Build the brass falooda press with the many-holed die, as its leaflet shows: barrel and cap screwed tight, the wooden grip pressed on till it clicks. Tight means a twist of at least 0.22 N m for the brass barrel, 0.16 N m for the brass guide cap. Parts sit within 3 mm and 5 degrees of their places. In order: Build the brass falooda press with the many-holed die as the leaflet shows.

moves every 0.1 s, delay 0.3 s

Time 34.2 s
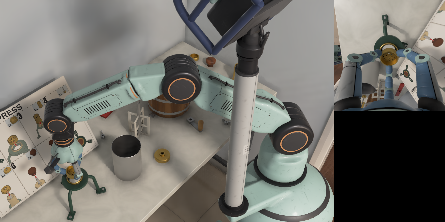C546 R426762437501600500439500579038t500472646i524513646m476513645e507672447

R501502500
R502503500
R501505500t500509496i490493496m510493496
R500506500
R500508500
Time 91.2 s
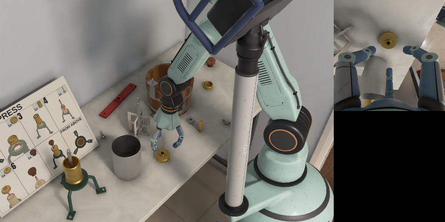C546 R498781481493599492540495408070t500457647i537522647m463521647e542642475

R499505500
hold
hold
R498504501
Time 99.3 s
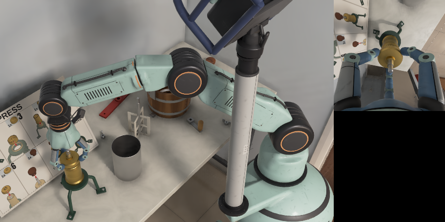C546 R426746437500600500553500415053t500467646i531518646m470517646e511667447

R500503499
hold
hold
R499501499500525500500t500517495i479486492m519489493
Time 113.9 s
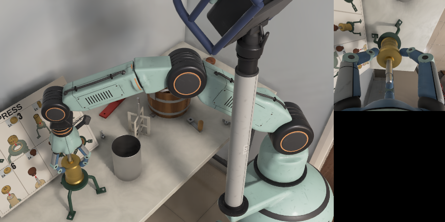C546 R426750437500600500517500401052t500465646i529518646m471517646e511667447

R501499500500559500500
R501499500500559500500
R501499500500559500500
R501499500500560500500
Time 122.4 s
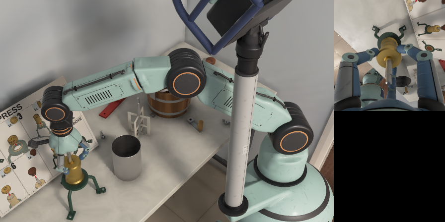C546 R426750437500600500529500596052t500465646i532509645m478526645e510667447

hold
Rt500513496i484498495m508477494
R502500497500503499500t500505499i497495499m503494499
Rt500500499i504495500m499502500
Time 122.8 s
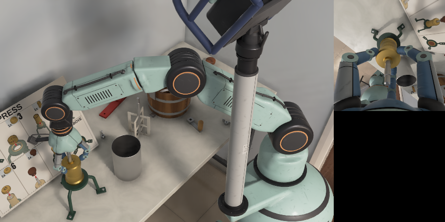C546 R426750438499600500535501594051t500463646i526517646m477525646e510667447

Rt500498500i505496500m497502500
R501500498500502500500t500496500i505499500m494502500
R501498498t500492501i509503500m488502501
R500494499t500495500i508506500m488497501
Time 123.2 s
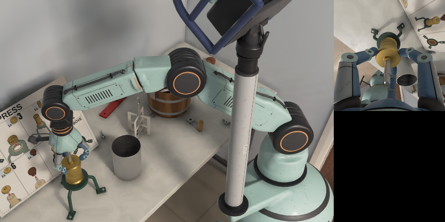C546 R426750437500600500537500593055t500462646i530516646m478527646e510667447

R500490500t500498500i506506500m491495501
R500485500t500501500i501504500m495495500
R500477500m498497500
R500471500i498500500
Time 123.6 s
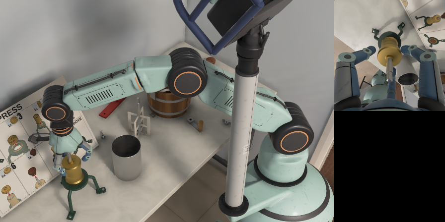C546 R427748437500600500539500592070t500456647i538519646m466526646e511666447

R500470500
R500473500i499500500
R500480500
R500486500
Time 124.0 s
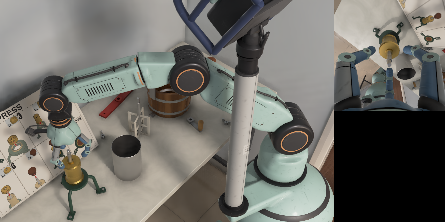C546 R427738437500600500538501592071t500457647i538521646m463522647e513664447

hold
R500498500
hold
hold
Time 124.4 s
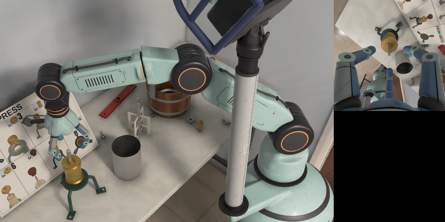C546 R427730437500600500538501592070t500457647i538522646m463522647e513663447

R502498504497500502500t500505500i496498500m504497500
R507494510494500504500
R518488523490500508500t500505500i496498500m504497500
R528485535485500512500t500501500i499500500m501499500
R538486546482501517500t500505499i494496499m506496499
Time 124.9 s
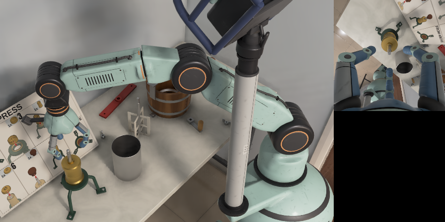C546 R427729438498600497538504592067t500459647i536521646m464521647e516660449

R543491551481501519500t500502500i498498500m502499500
R545496552482501521500t500505499i494496499m506496499
R545500551483501523500t500499500i500500501m499501500
R544503549487502524500
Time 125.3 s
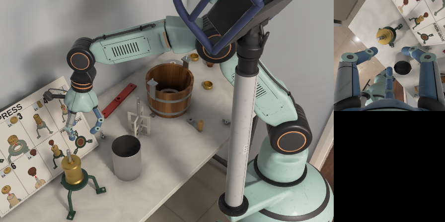C546 R439724453478594474535532588057t500464646i532519646m469518646e540641464

R544505550490503524500
R544507549495504521500i501501500
R542507547500505518500
R542507548505505514500
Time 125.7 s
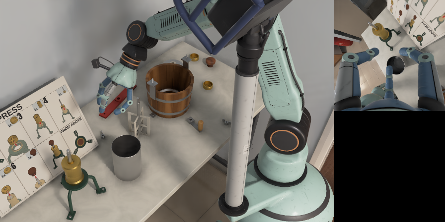C546 R458723476447573456521561576055t500464646i531518647m469518646e560633472

R542507548509506509500
R541508547511506506500
R541508546512506504500
R541509547513507503500
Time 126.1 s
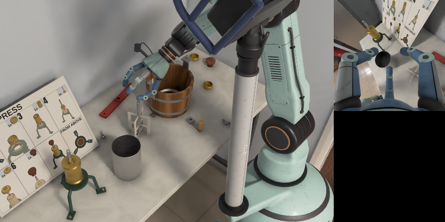C546 R476726498428558462511564576057t500464646i531518647m469518646e568632476

R540509547514507502500
R540510548514507501500
R539511548513506501500
R539512549513506500500
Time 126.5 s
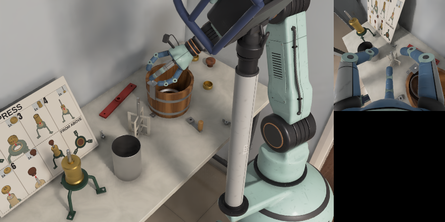C546 R494729520420557481516551585057t500464646i531518647m469518646e573632479

R538513549513507499500
R536513549513507499500
R536515550512506498500
R534518551511506497500
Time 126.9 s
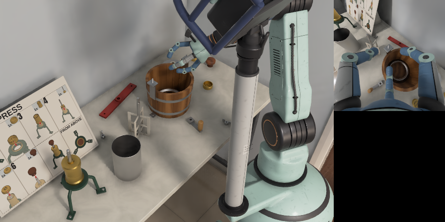C546 R511734542418557500524534591057t500464646i531518647m469518646e577634486

R533521551510506495500
R531522551507505490500
R530524551504504484500
R526527551500503479500
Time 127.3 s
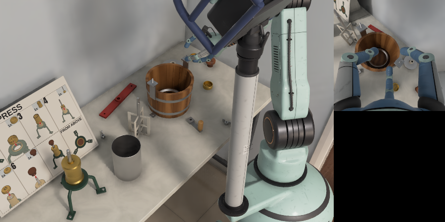C546 R527741564420558518533517593057t500464646i531518647m469518646e581640498

R523530550497503476500
R521534551494502473500
R518536550492501472500
R514538547490501472500
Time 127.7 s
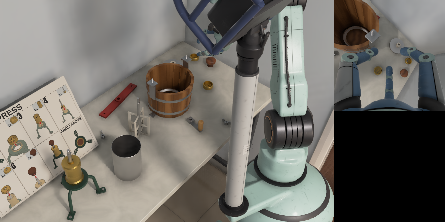C546 R540752586437574523540505591057t500464646i531518647m469518646e581649509

R511538543489501473500
R509535536490501475500
R506531528492501479500
R503524518494501485500
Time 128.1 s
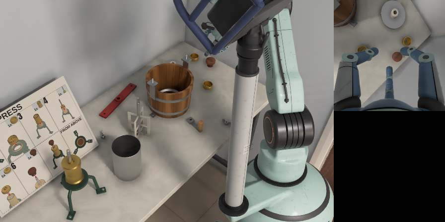C546 R548768606471595512542501591057t500464646i531518647m469518646e575670526

R500518511496501490500
R499510506499500495500
R499505503
hold
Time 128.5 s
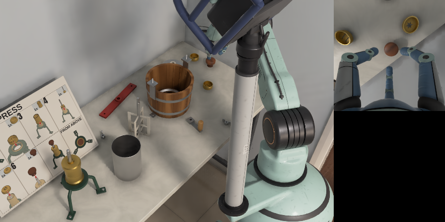C546 R552781616497600500543501590057t500464646i531518647m469518646e570693535

R499501500
hold
hold
R498504499
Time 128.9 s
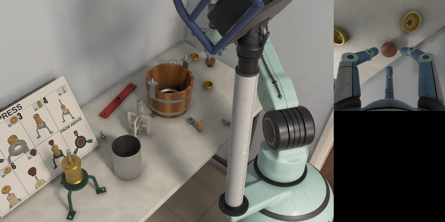C546 R552782617500600500543500590057t500464646i531518647m469518646e569695536

R497508498
R498513498
R500516499
R500515500
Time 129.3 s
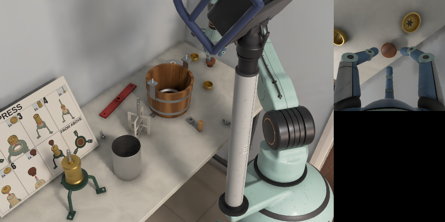C546 R551784617500600500543500590057t500464646i531518647m469518646e569696536

R500511501
R500508500
R500505500
R500503500
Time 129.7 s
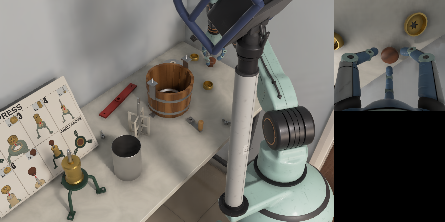C546 R551790617500600500543500590057t500464646i531518647m469518646e569699537

hold
R500500500
hold
Rt500505501i495497500m504497501
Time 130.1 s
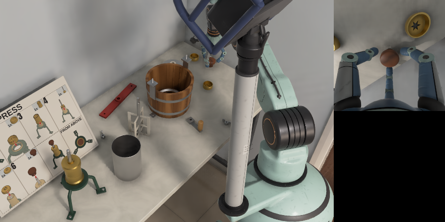C546 R551792617500600500543500590057t500464646i531518647m469518646e569700537

R500500500500501500500t500511501i489494500m510494501
Rt500511500m510494500
R501500500500501500500t500504499i496497499m504498499
Rt500510495i486492493m514492493
R500500500500501500500t500519491i475486486m525486486
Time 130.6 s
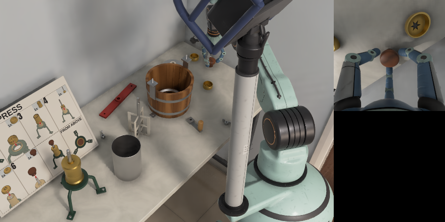C546 R551792617500600500544500590042t500472647i525515647m474515647e569700537

Rt500525488i469483481m531482481
R500499500500501500500
Ri470483481
R501500500500501500500
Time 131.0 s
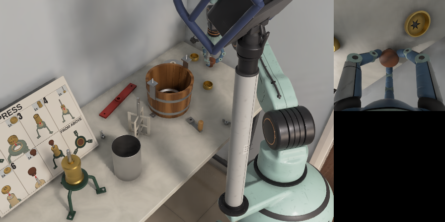C546 R551792617500600500545500589038t500473646i523513646m476514646e569700537

R500499500
R500495500
R500490500
R500484500
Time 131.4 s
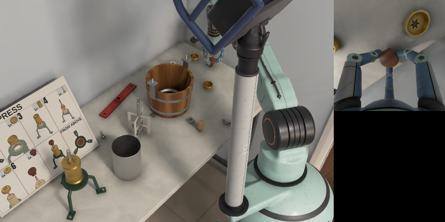C546 R551792617500600500546500589038t500473646i523513646m476514646e569700537

R500481500
R500486500
hold
hold
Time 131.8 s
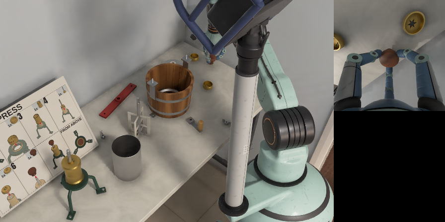C546 R551785617500600500546500589038t500473646i523513646m476514646e569696536

hold
R498496497
R495490493
R490477486
R484465478
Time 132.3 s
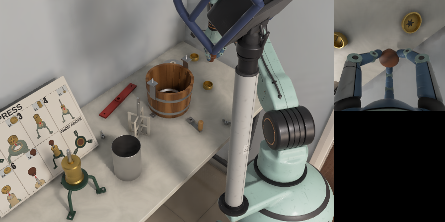C546 R551784617500600500546500589038t500473646i523513646m476514646e569694536

R480455472
R478453469
R477450468
R476451467499501500500
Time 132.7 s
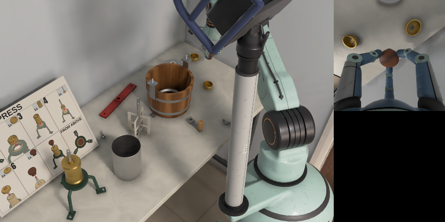C546 R546772609500600500546500589038t500473646i523513646m476514646e566678528

R475453465
R474456462
R471459459
R470464458
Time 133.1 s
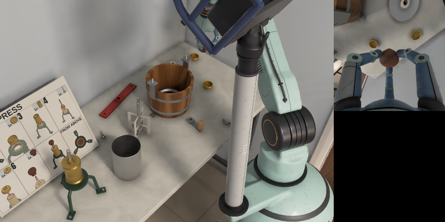C546 R537752595499600501547500588038t500473646i523513646m476514646e564659515

R468470456
R466474453
R465479453
R464483451
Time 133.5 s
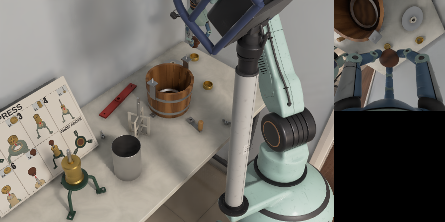C546 R524735577500600501547500588038t500473646i523513646m476514646e562646500

R464488450
R463491449
R463493450
R463495451500501500500
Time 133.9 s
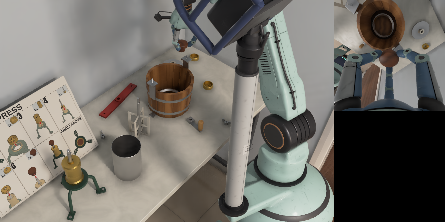C546 R510727555500600500547500588038t500473646i523513646m476514646e560639488

R463497450
R462498449
R462499449
R462500449
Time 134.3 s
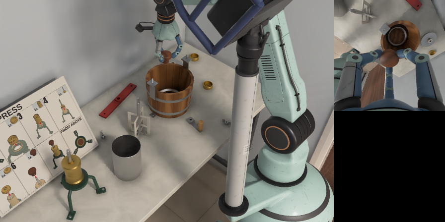C546 R494724533500600501548499588038t500473646i523513646m476514646e558636479

R462500449
R463500450
R463500450
R462500449
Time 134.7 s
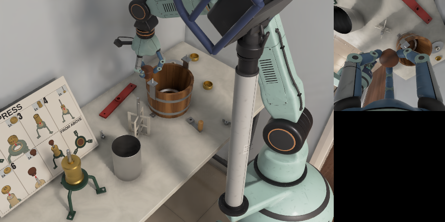C546 R478723511501600501548499588038t500473646i523513645m476514646e552636473

R463500450
R463500450
R463500451
R462499449i471482481m531483481
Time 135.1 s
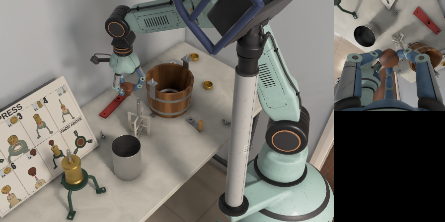C546 R462723488501600501548499588038t500473646i523513645m476514646e542640467

R463499449
R463498450
R465498453499501501500
R468499457
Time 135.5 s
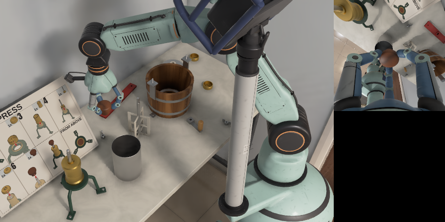C546 R447723466501600500548499588038t500473646i523513645m476514646e530647459

R472501462
R478503469
R484505478
R490506487
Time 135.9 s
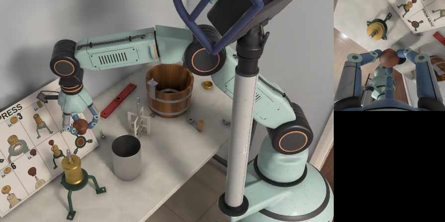C546 R432722446500600500548500588038t500473646i523513645m476514646e518658450

R495505494
R498503498
hold
hold
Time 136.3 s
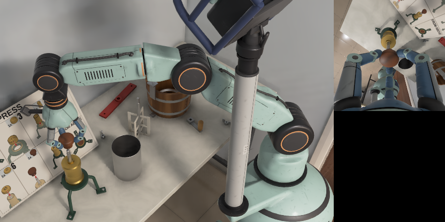C546 R426724437500600500548500588038t500473646i523513645m476514646e513664446

R500500500
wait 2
R500501500
R501503500
R501505500m530482482
R500506501
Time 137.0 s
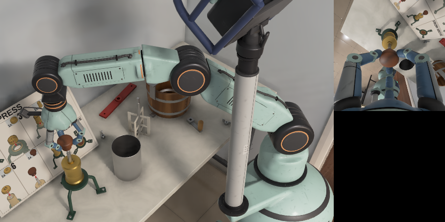C546 R426725437500600500548500588038t500473646i523513645m476514646e512664446

R500507501
R500508500
R500508500
R500508500
